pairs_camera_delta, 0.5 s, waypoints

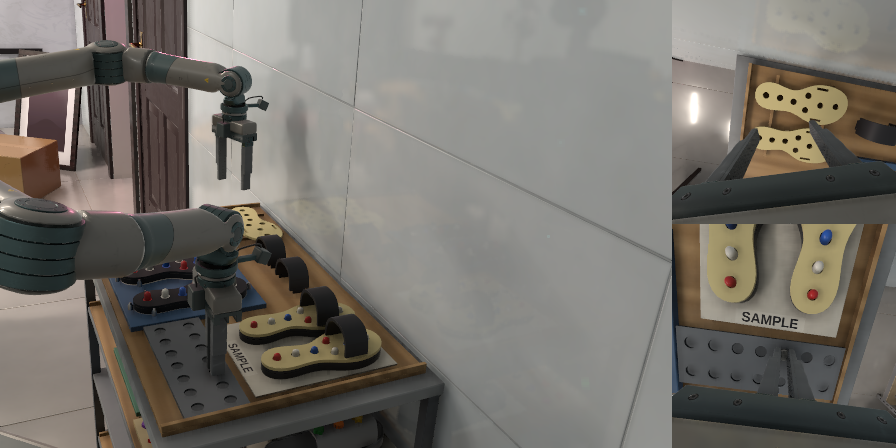R -211 246 1202, -7 92 38, 44 37 -82, 12. L -270 -116 1808, -7 92 38, 71 31 -63, 90. Base. Camera 726, 7 -92 -38

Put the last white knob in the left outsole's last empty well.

R: position x=-7 y=-68 z=+39 grip=-12 | L: position x=+0 y=+0 z=+0 | base forward=+0 left=+0 turn_left=+0.0
